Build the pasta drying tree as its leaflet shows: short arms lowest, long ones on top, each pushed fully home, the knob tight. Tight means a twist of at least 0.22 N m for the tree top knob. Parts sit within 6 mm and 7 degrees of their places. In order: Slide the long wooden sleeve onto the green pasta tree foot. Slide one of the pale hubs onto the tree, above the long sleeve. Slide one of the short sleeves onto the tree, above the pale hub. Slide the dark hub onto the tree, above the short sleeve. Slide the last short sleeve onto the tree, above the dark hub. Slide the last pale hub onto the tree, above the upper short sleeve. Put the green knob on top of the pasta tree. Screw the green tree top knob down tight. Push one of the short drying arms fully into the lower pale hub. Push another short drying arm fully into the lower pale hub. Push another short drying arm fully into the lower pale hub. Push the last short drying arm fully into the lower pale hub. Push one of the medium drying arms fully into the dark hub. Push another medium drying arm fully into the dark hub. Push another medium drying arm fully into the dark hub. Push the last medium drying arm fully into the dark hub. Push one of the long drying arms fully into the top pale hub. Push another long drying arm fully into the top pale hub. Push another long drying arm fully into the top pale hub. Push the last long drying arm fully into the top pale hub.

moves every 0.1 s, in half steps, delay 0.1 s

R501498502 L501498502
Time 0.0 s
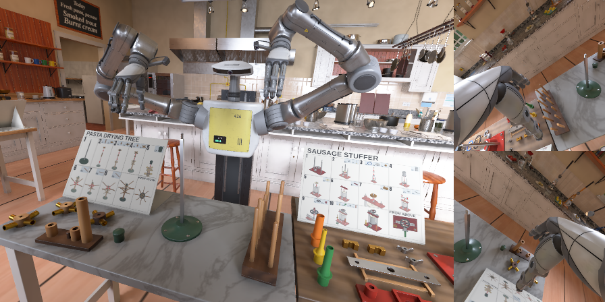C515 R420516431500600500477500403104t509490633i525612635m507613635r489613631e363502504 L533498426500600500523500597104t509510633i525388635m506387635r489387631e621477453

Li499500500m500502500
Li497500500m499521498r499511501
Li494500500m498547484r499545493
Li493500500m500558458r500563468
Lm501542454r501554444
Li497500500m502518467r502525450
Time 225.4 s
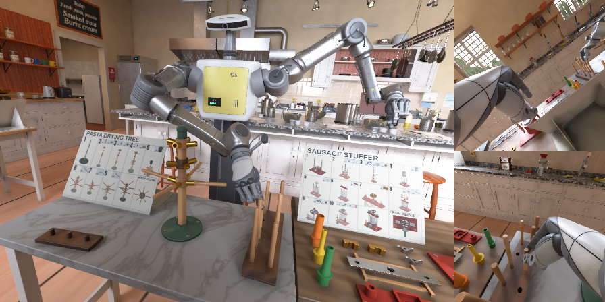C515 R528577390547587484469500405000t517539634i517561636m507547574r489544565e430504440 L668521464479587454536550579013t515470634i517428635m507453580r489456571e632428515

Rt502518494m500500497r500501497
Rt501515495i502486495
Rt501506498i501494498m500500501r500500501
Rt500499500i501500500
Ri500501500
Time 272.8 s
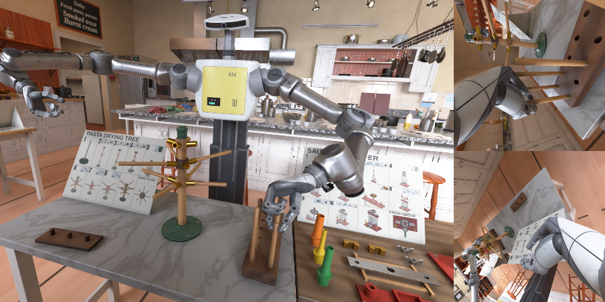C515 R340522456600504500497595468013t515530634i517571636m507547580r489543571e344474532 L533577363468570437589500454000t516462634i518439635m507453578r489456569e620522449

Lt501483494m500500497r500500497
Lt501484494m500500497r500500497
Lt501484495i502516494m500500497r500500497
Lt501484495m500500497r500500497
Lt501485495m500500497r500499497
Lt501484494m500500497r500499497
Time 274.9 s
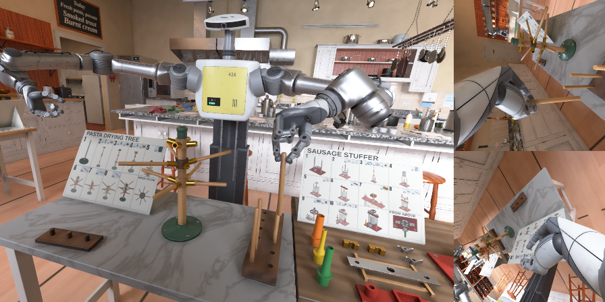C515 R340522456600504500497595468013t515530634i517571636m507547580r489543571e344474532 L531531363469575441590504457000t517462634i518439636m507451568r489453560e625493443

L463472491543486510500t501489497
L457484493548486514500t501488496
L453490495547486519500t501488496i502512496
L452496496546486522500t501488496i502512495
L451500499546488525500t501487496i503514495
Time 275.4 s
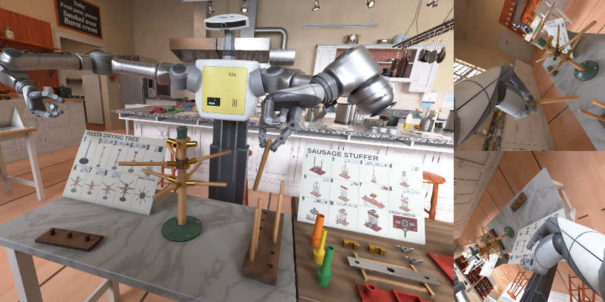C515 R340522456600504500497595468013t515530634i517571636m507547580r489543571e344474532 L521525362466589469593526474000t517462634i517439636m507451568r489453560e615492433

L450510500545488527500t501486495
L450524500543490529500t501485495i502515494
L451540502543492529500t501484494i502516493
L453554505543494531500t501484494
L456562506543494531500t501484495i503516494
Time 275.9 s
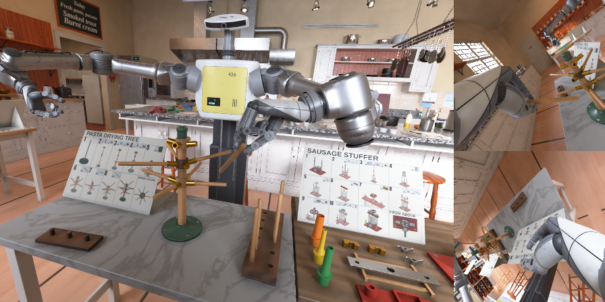C515 R340522456600504500497595468013t515530634i517571636m507547580r489543571e344474532 L507529363447585502585553499000t517461634i517439635m507451568r489453560e604504428

L456566506540494531500t501484495
L460564508535496527500t501484495
L467554508528496524500t501484495
L478538507520496518500t501487496i502514495
L487524506512498511500t501492497i501509497
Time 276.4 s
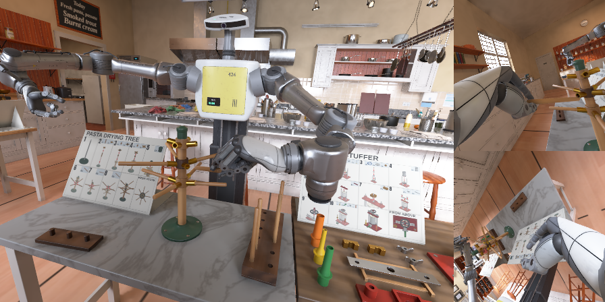C515 R340522456600504500497595468013t515530634i517571636m507547580r489543571e344474532 L495544365428564526569569523000t517461634i518439635m507451568r489453560e591524429

L493510504506500506500t500494498i500507498
Lt500493498
Lt501493498r500500501
Lm500500501
hold
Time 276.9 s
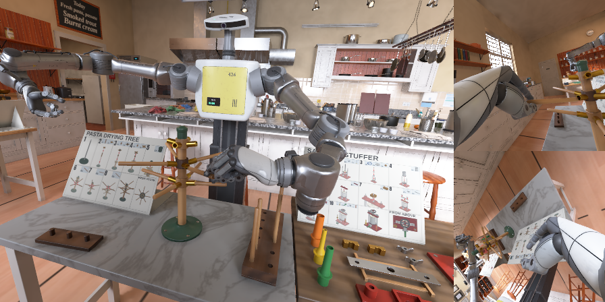C515 R340522456600504500497595468013t515530634i517571636m507547580r489543571e344474532 L492547366424558529565571528001t516462634i517438636m507451568r489453560e588528429

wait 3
L501500504503500501500
L497502507
L494502506504500502500
L496500505504500502500
hold
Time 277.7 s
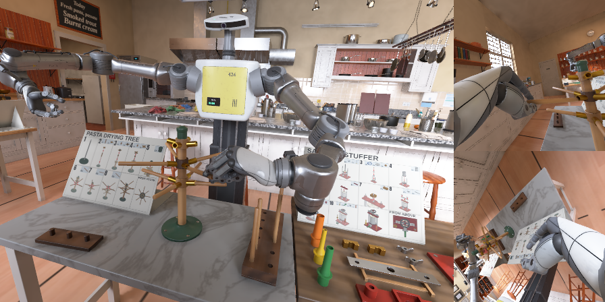C515 R340522456600504500497595468013t515530634i517571636m507547580r489543571e344474532 L491547366424557530565570529001t516462634i517438636m507451569r489453561e587529430

hold
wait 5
L501500504
hold
L499500506501502502500
L498498508
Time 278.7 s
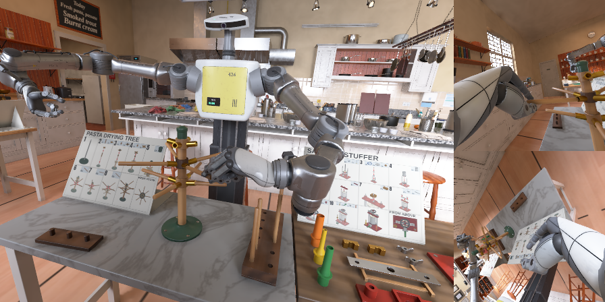C515 R340522456600504500497595468013t515530634i517571636m507547580r489543571e344474532 L491548367424557531564570530001t516462634i517438636m507451569r489453561e587529430

hold
L502498506
hold
hold
L501498502t500493498
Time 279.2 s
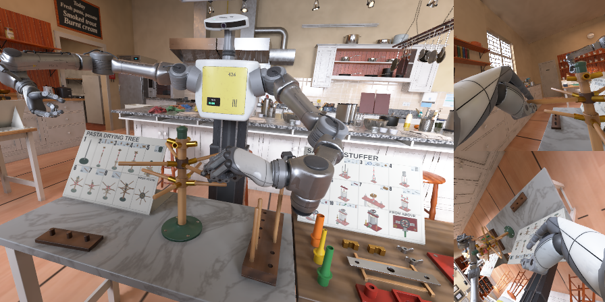C515 R340522456600504500497595468013t515530634i517571636m507547580r489543571e344474532 L490548368424556532564571530001t516462634i517438636m507451569r489453561e587530430

hold
Lt500493498
L502498503t500493498
L500498507t500493498
L498500511t500493498
L494500516t500493498
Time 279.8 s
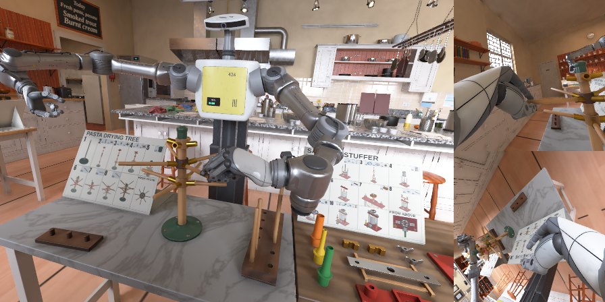C515 R340522456600504500497595468013t515530634i517571636m507547580r489543571e344474532 L490548368424556532564571530001t516462634i517438636m507451569r489453561e587530430

L492500520t500493498
L492502520t500493498
L493502519t500493498
L496502515t500493498
L497500509t500493498
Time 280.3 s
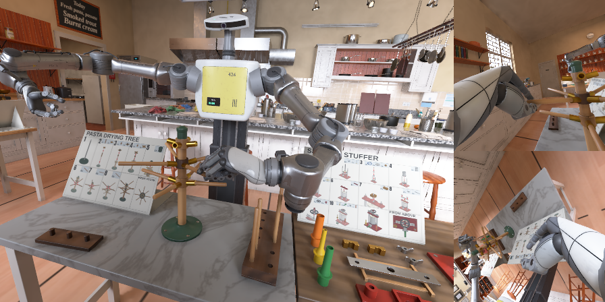C515 R340522456600504500497595468013t515530634i517571636m507547580r489543571e344474532 L487549373424556532564571530001t516462634i517438636m507451569r489453561e589531432

Lt500493498
L501498504t500492498i502509497
Lt500491497i502510496
Lt500489496i502512495m500500499
Lt500493498i501507498
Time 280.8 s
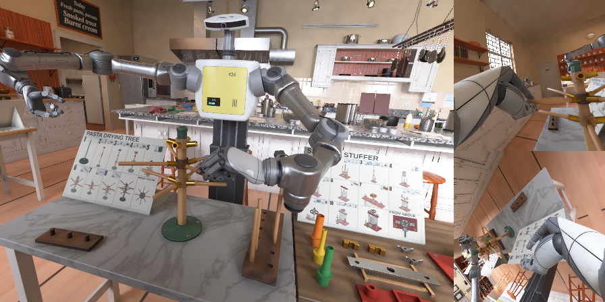C515 R340522456600504500497595468013t515530634i517571636m507547580r489543571e344474532 L487549373424556532564571530001t516462634i518439635m507451569r489453561e589532432

L501500504t500499500i500501500m500501500
L502502503t500501500i500499500m500500501
L502504503i500499500
Lt500501500i500498500
L501502502t500501500
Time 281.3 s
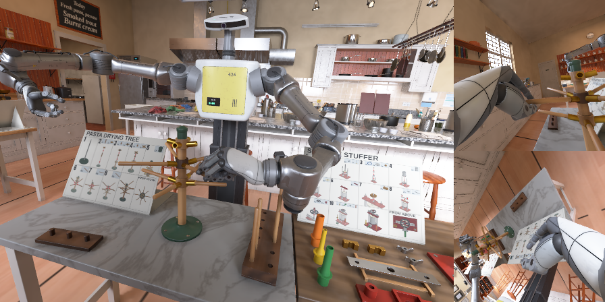C515 R340522456600504500497595468013t515530634i517571636m507547580r489543571e344474532 L487550373424556532564571530003t516464634i518438636m507451569r489453561e589532432

L503500501t499504500i499495500
L506498498t499507500i499492500m500502503r500502504
L511494495m500500505r500501506
L518490488t499503500m500501507r500501506
L525488483498500497500r500501506
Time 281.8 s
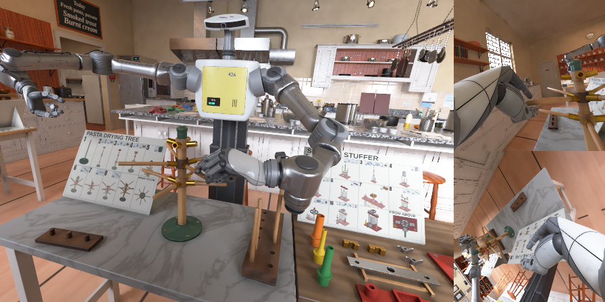C515 R340522456600504500497595468013t515530634i517571636m507547580r489543571e344474532 L488549372424556532564571530013t515470634i517429636m507452574r489455566e589531432

L533486480497502492500m499499504
L539488483497504485500m499500502r500501503
L543492485494508477500m500500502
L548498489492510467500m500500502
L550502493489512459500m500500502
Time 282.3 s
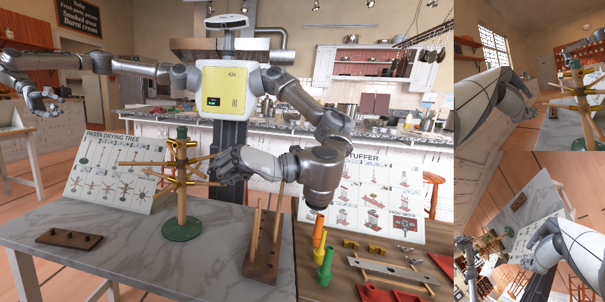C515 R340522456600504500497595468013t515530634i517571636m507547580r489543571e344474532 L497548368433566533574563525013t515470634i517429636m507453578r489456571e591524429

L554506497489514455500
L553508500489516452500
L553510500488514450500
L552512501488514450500
L549514501489514455500
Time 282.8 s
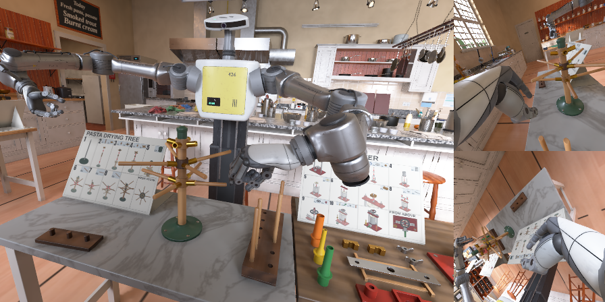C515 R340522456600504500497595468013t515530634i517571636m507547580r489543571e344474532 L513552367474592530597525508013t515470634i517429636m507453580r489456571e594503422

L539518500491512462500
L530522501494510470500
L521522503494506477500
L514518503495504486500
L508512502
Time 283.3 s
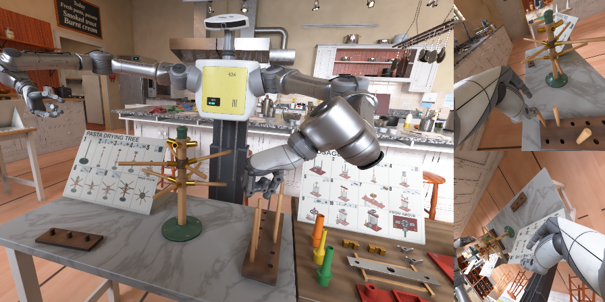C515 R340522456600504500497595468013t515530634i517571636m507547580r489543571e344474532 L520558366498597526600501501013t515470634i517429636m507453580r489456571e593496420

L504508502
hold
hold
hold
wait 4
L501504502
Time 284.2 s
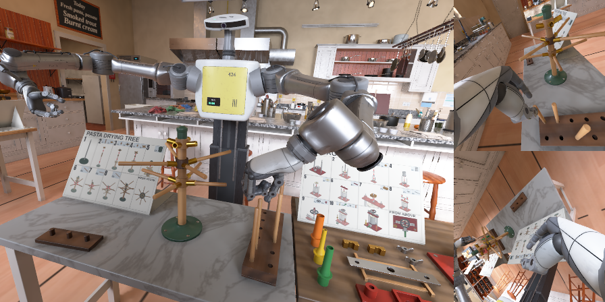C515 R340522456600504500497595468013t515530634i517571636m507547580r489543571e344474532 L521559366500597525600500500013t515470634i517429636m507453580r489456571e592496420

L501510502
L501522502502500499500
L503530501
L501536502
L501534502t500499500i499502500
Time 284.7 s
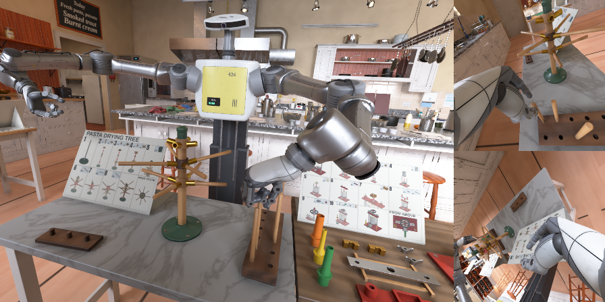C515 R340522456600504500497595468013t515530634i517571636m507547580r489543571e344474532 L521565366500596526600500500013t515470634i517429636m507453580r489456571e590499420

L503526501t500498500i500502500
L504516502t501492498i501508498m500500499r500500499
Lt500498500i500502500m500500501r500500501
Lt500496499i500505499m500501500r500501500
L501498502t499503501i499497501m500500501r500500501
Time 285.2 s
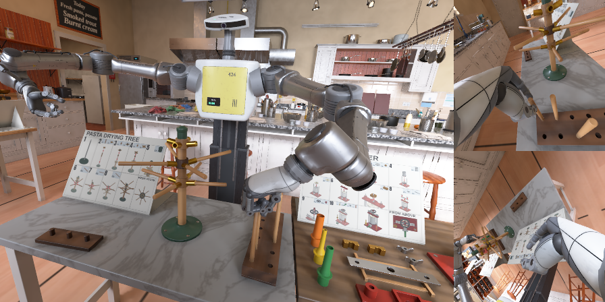C515 R340522456600504500497595468013t515530634i517571636m507547580r489543571e344474532 L521570366500596526600500500006t516466633i517434635m507453580r489457571e589502420

Lt500501501
Li500500501
Lt501497500i501505500
Lt501495500
Lt501495500i501506500
Lt501496500i500505500
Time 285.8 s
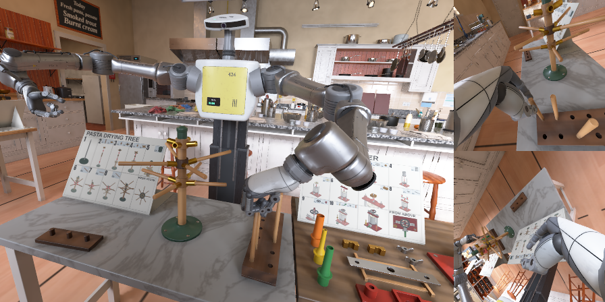C515 R340522456600504500497595468013t515530634i517571636m507547580r489543571e344474532 L521570366500597526600500500004t516465634i517436636m507453580r489456572e589502420

Lt500499500i500501500
Lt501493498i501507497m500500499r500500499
Lt501486495i502513494m500500496r500500497
Lt502483494i503517493
Lt502484494i503516494m500500497r500500497
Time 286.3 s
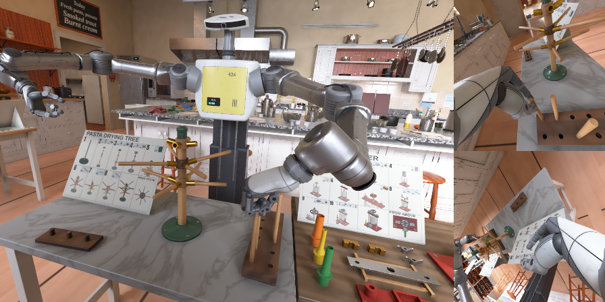C515 R340522456600504500497595468013t515530634i517571636m507547580r489543571e344474532 L521570366500597526600500500000t516462634i517439635m507453579r489456570e589502420

Lt501484494m500500497r500500497
Lt501484495m500500497r500500497
Lt501484495m500500497r500500497
Lt501484495m500500497r500499497
Lt501484495m500500497r500499497
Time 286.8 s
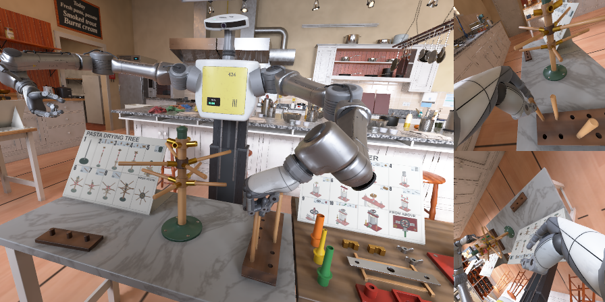C515 R340522456600504500497595468013t515530634i517571636m507547580r489543571e344474532 L521570366500597526600500500000t517461634i518439635m507453574r489456566e589502420

Lt501484494m500500497r500499497
L502494503t501484494m500500497r500499497
L502486503t501484494m500499497
L501474502t501485495r500499499
L502462503t501485495
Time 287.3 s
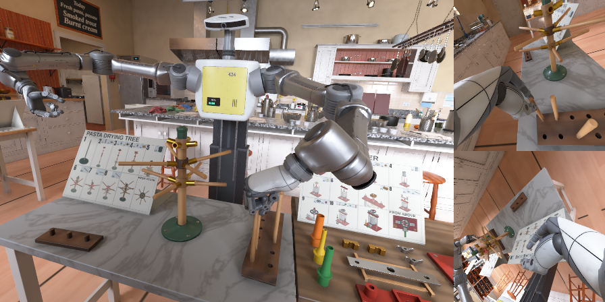C515 R340522456600504500497595468013t515530634i517571636m507547580r489543571e344474532 L521568366500597526600500500000t517461634i518439635m507452569r489454561e590501420

L503450505499502503500t501484495
L503442508497504507500t501484495
L502438513497508514500t501484494
L503440522496512522500t501484494
L503446529495516532500t501484494
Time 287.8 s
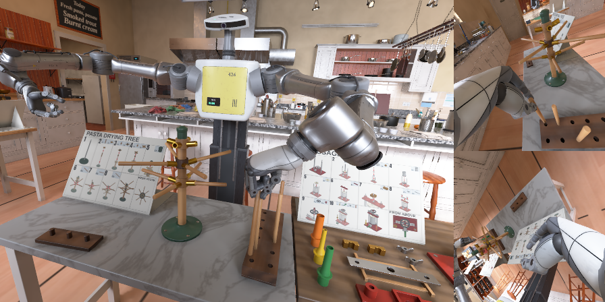C515 R340522456600504500497595468013t515530634i517571636m507547580r489543571e344474532 L520554368495597524600506496000t517461634i518439635m507451568r489454561e596495422

L504452534495518539500t501485495
L506456537496520544500t501485495
L507462539496520548500t501485495
L510468539500520550500t501485495
L511470538503518551500t501484495
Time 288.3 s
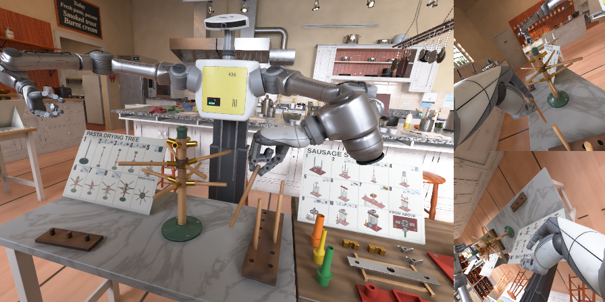C515 R340522456600504500497595468013t515530634i517571636m507547580r489543571e344474532 L520543376464591523589541479000t517461634i518439635m507451568r489454561e605503428

L512474535506518552500t501484495
L511476534506518552500t502484494
L511480534506518552500t502484494i502517493
L510484532506516552500t502485494
L513488530507516553500t501485495
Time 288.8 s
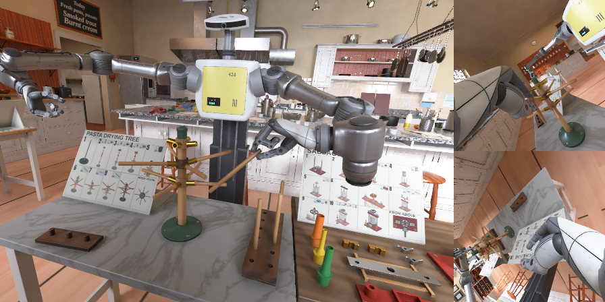C515 R340522456600504500497595468013t515530634i517571636m507547580r489543571e344474532 L521536384435569532562572470000t517461634i518439635m507451568r489454561e606513432

L512490528509514552500t502484495
L511492527510514551500t502484495i503516494
L508494523508512548500t502484495
L506496520508510540500t502484495
L504496517506508530500t501484494
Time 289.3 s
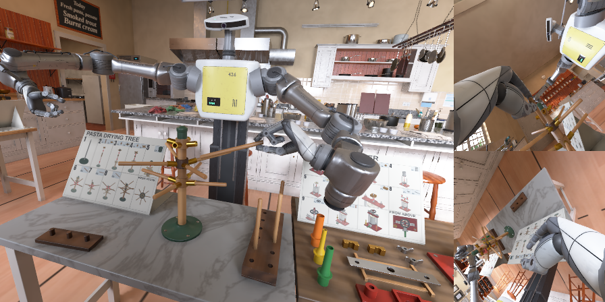C515 R340522456600504500497595468013t515530634i517571636m507547580r489543571e344474532 L523531392416530545518594470000t517461634i518439635m507452568r489454561e599530436

L502498513505506521500t501485494
L501498509502504513500t501485494
Lt501485495
Lt501485495
Lt501485495
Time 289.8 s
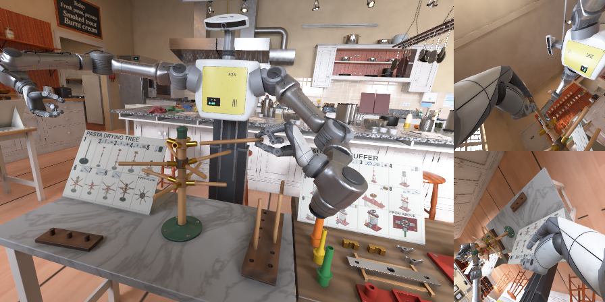C515 R340522456600504500497595468013t515530634i517571636m507547580r489543571e344474532 L523530394414518548504596472000t517461634i518439635m507452568r489454561e596533437

L502498503t501484495
Lt501484495
Lt501484495
Lt501485495
Lt501485494
Lt501485494
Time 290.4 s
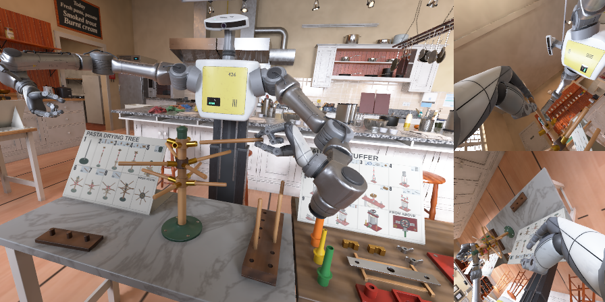C515 R340522456600504500497595468013t515530634i517571636m507547580r489543571e344474532 L523530394414518549504596472000t517461634i518439635m507452568r489454561e596533437

Lt501485495
Lt501485495
L499500506t501485495i502517493
L496500508500498500500t501484495
L496500508499498498500t502484495
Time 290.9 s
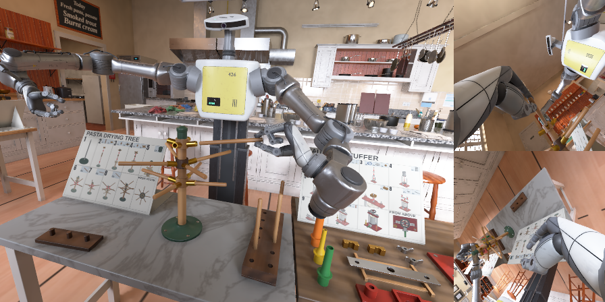C515 R340522456600504500497595468013t515530634i517571636m507547580r489543571e344474532 L522530394414518548504596472000t517461634i517439635m507452568r489454561e596533437

L497500507499498498500t502484495
L499500506t501484495
Lt501484495
Lt501484495
Lt501484495
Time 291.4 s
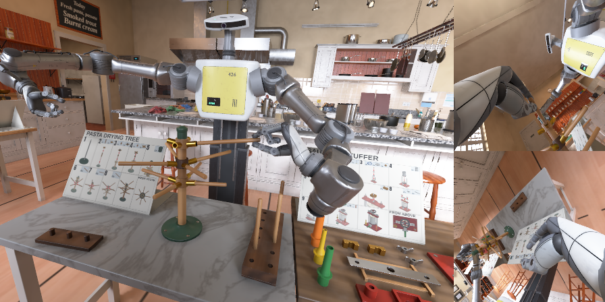C515 R340522456600504500497595468013t515530634i517571636m507547580r489543571e344474532 L521531395414519547505596472000t517461634i517439635m507452568r489454561e597533438

Lt501484494
Lt501484494
Lt501484494
L501498502t501484495
Lt501484495
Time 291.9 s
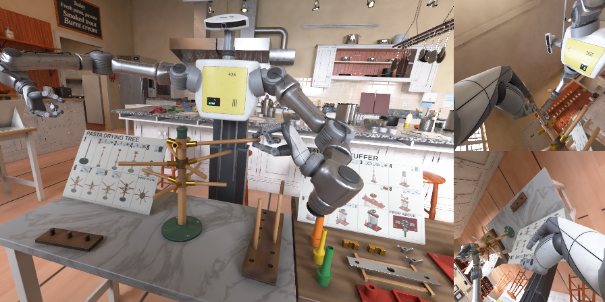C515 R340522456600504500497595468013t515530634i517571636m507547580r489543571e344474532 L521530395414519547505596472000t517461634i517439635m507452568r489454561e597533438

Lt501484495
Lt501484495
Lt501484494
L499498503t501484494
L497498502t501484494
L495500503499500498500t501484495
